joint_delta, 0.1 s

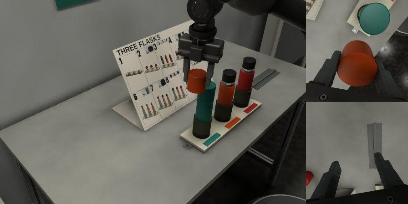R joints 131 53 -126 121 -77 19 64, 437 -381 272, 0 0 -100, -100 3 0, 56. L joints 125 42 -119 128 -71 17 -87, 427 289 262, 0 1 -100, -98 -18 -1, 53. Torso joints 761. Base. Camera 115 932 687, 48 -66 -58, -81 -59 0

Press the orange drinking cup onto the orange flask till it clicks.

R500500500500500501500500 L486414533491528513585489 B500500500
